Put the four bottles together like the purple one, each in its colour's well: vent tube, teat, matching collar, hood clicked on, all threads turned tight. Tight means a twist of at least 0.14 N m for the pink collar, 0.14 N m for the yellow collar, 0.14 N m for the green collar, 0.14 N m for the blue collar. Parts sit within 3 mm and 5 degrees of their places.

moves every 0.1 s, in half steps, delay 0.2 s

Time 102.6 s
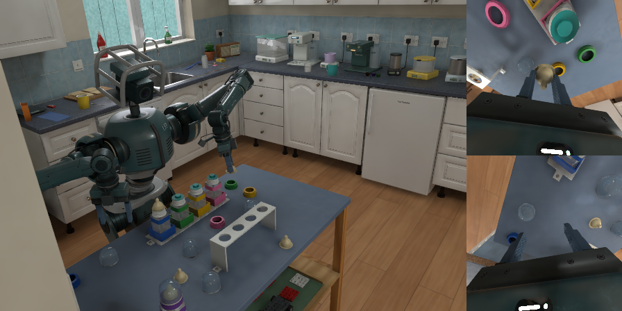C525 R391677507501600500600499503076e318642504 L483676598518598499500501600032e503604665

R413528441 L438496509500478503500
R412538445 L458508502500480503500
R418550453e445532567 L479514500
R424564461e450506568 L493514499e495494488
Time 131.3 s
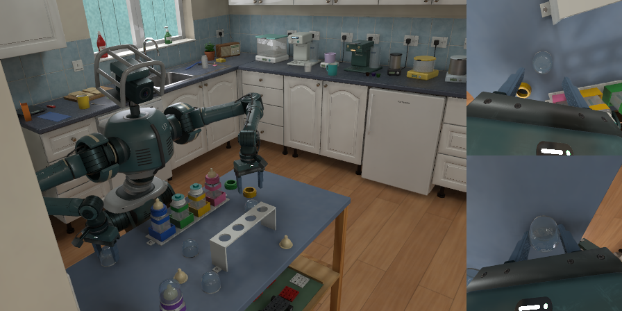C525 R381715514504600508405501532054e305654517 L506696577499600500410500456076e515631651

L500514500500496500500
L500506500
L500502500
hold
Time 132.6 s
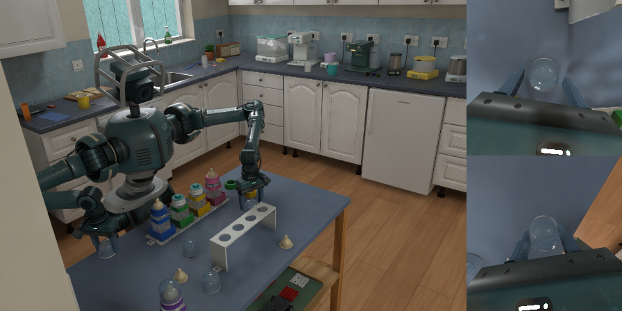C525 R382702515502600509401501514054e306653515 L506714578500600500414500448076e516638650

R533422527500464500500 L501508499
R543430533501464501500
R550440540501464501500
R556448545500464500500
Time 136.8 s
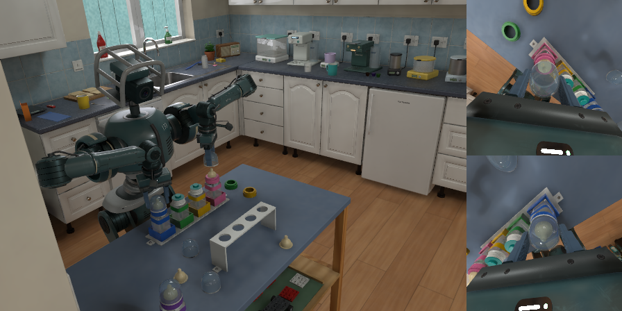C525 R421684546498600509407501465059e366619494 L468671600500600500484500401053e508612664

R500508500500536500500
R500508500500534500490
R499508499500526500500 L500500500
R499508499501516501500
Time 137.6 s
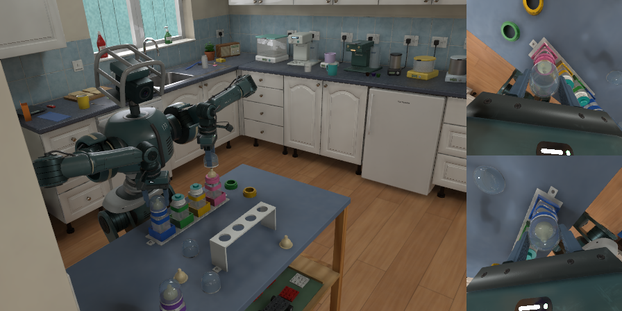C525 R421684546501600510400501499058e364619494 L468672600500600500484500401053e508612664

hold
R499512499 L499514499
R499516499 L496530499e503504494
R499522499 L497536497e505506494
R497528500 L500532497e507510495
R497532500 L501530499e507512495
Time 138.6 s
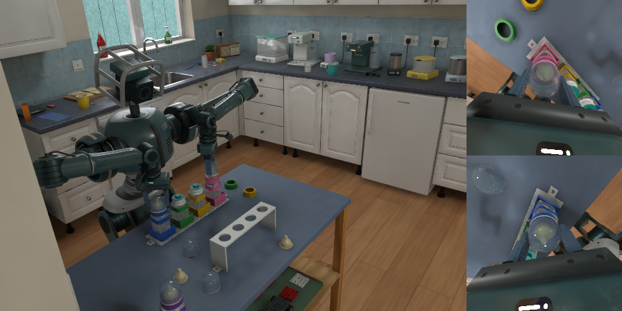C525 R421686546501600509400501499058e364620494 L467682601500600500484500401056e510615661

R499498499 L500502497500500500510
R499484499 L501500499
R499474499e493484505 L500500500500508500500
R499478499e495484506 L500500500500542500500
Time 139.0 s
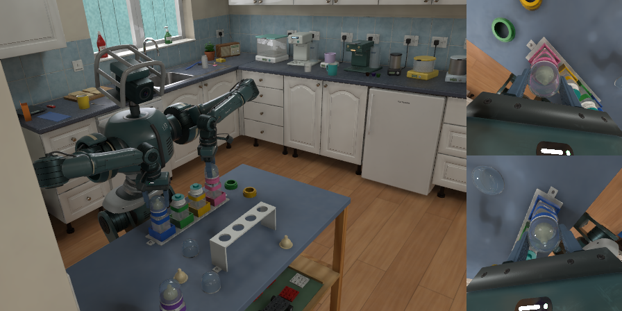C525 R421685546501600510400501499058e364619494 L467684600500600500484500401061e510616661

R499488499 L500502500500580500500
L500502500500598500491e507518501
L500504500500598500500
L500504500500580500500
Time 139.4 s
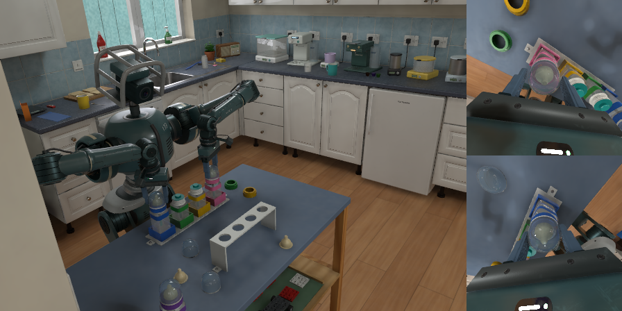C525 R421681546501600510400502499058e362617494 L467684600500600499446499416066e511619661

L500504500500560500500e501508496
L500504500500552500497
L500504500500556500500
L500506500500572500496e503510497
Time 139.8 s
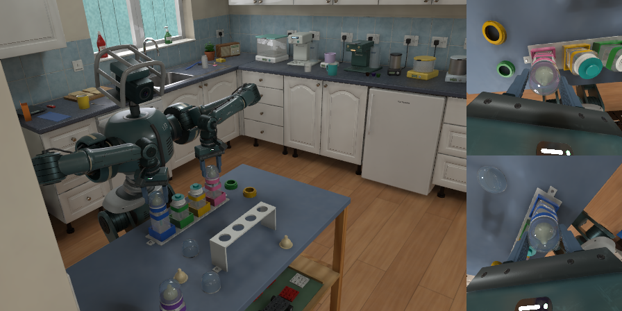C525 R421681546501600510400502499058e363617494 L468684600500600499409499458058e512621661

L500508500501584499490
L500508500500562500500
L500508500500530500500
L500508500500510500500
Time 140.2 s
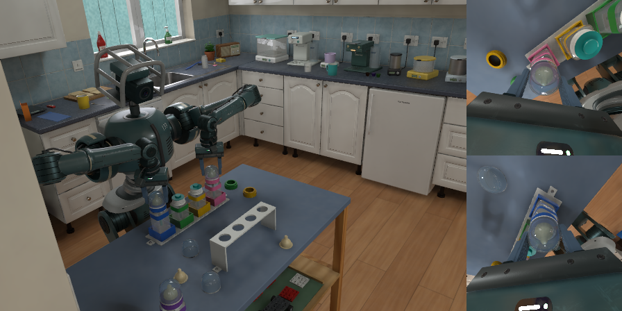C525 R421681546502600510400502499058e363617494 L467685600500600499401500511057e513623661

hold
hold
R500518500 L500512500
R500532500499500501514 L500516500
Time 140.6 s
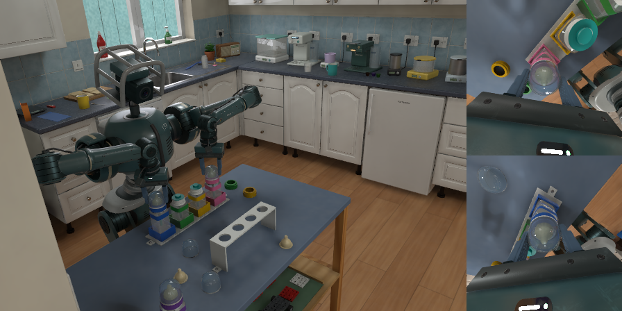C525 R421681546502600510400502498058e363617494 L468685600499600499402500519057e513624661

R500524497 L500522500
R501508499 L499528501
L499530501
R503498500 L499530501
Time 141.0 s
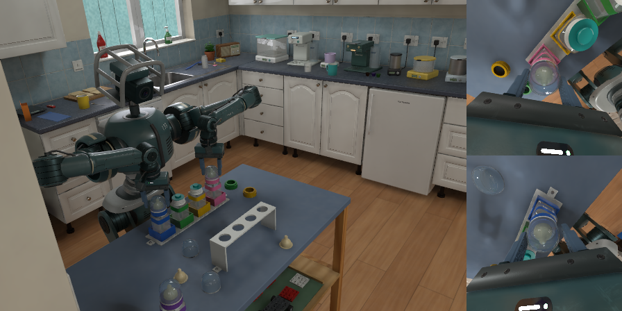C525 R421686546501600509400501498071e364619494 L468685600500600499402500519057e513624661

R501486499
R501470499 L499524501
R503452500 L500512503
R500440497 L500498503
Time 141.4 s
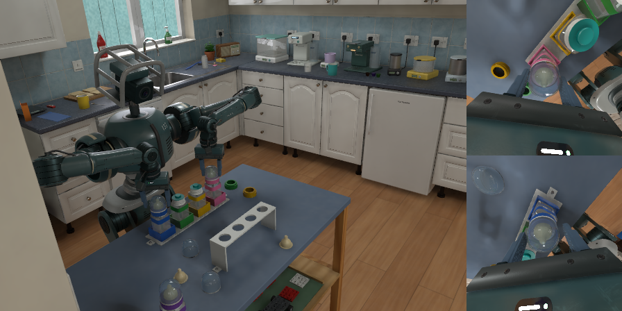C525 R421684546501600509400501499072e363618494 L467686600500600498402500519057e513624661

R495446482 L499484501
R485460463497500500500 L499474501e494480503
R475472435496500502500 L500478500
R469482412494500500500 L500488500
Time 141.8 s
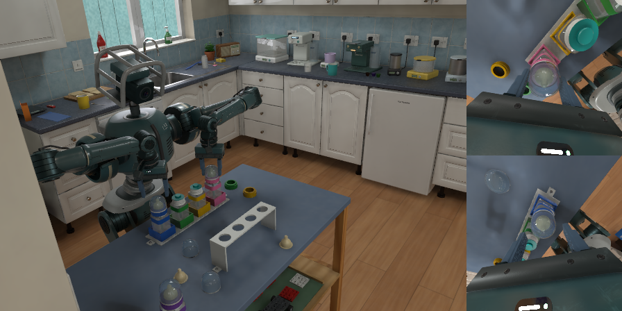C525 R421673544501600509400501499072e360616495 L468684600499600498402500518057e513624661

R465486398494500500500e422534503
R462488396494500500500
R464488397494500500500
R464490400494500500500
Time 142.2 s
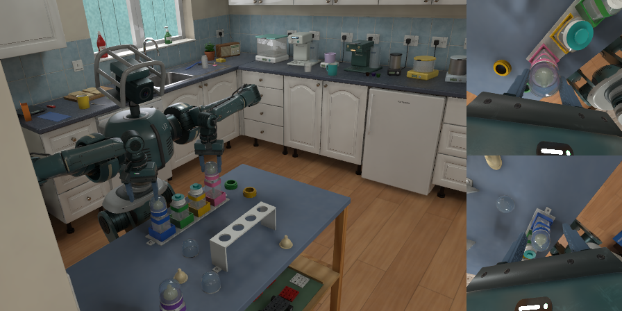C525 R414668527501600506400501499072e345621495 L468681600499600499402500518057e512622662

R469496412494500500500
R475504429493500502500
R484512456
R493516478
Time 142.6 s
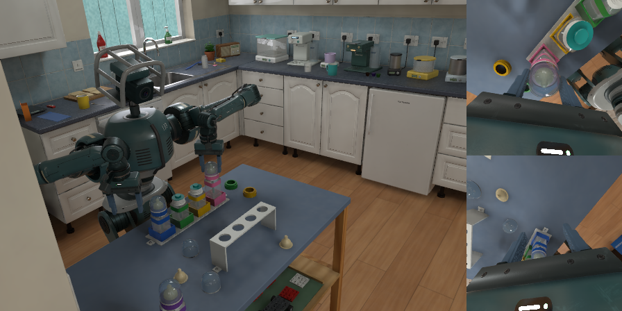C525 R406666503501600502400501499072e333630497 L468681600500600499402500518057e512622662

R498512493
hold
hold
hold
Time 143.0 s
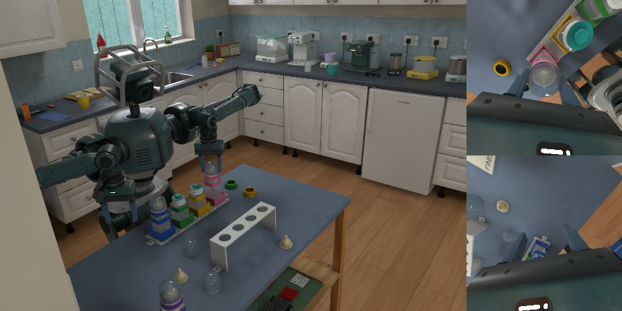C525 R404669499500600500400500499072e332632498 L468681600499600499402500518057e512622662

L499518501
L499534501501500501515
L499526501
hold
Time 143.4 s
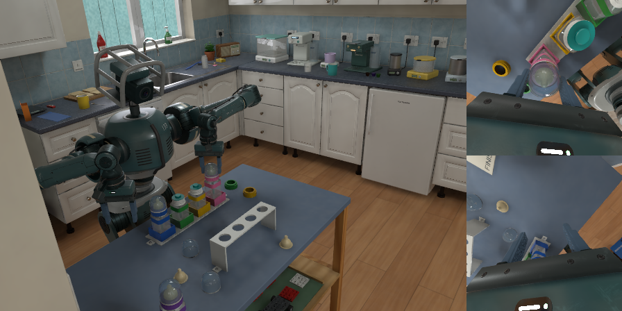C525 R404669499500600500400500499072e332632498 L467685600499600499402499518059e513624661

L500500500
hold
hold
hold
L500494500
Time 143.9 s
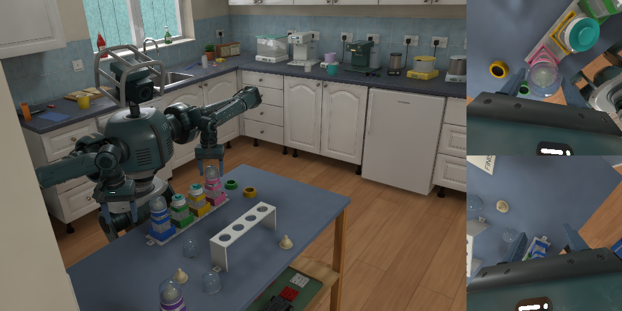C525 R404669499500600500400500499072e332632497 L467686600499600499402499518072e513624661

L500484500
L500472500
L500464500
L500458500
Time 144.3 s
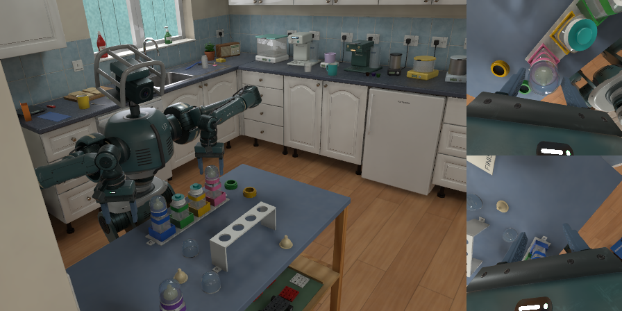C525 R404669499500600500400500499072e332632497 L467682600499600499402499518072e512623661

L503458500500498500500e490476508
L509464502500486500500
L516472509501472499500
L531478517501466499500
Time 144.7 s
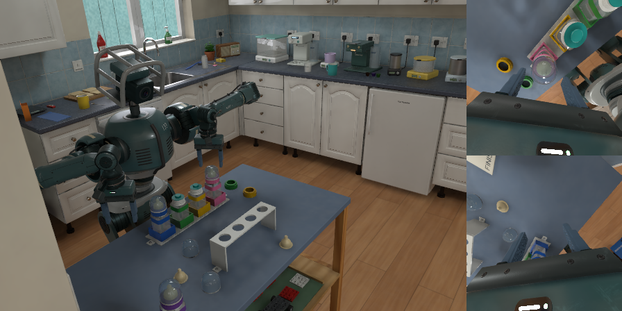C525 R404669499500600500400500499072e332632497 L468674600499600499401499516072e511619663

L544482523500464500500
L555488531500464500500
L564490534500464500500
L564492534500466500500
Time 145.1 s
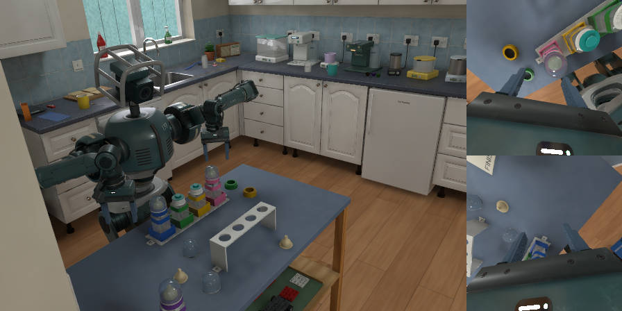C525 R404669499500600500400500499072e332632497 L476670605499600500401499490072e510619670

L564492534501466499500
L564492534501466499500e484516548
L564492534500464500500
L564492534500464500500
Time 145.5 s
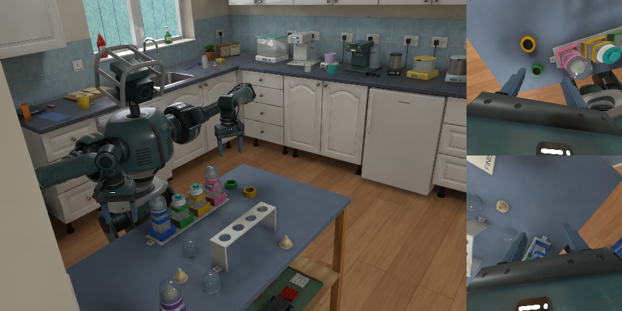C525 R404669499500600500400500499072e332632498 L492668613499600500408499461072e506626686

L561492534501466499500
L555496528501466499500
L549500526501464499500
L538506521501466499500
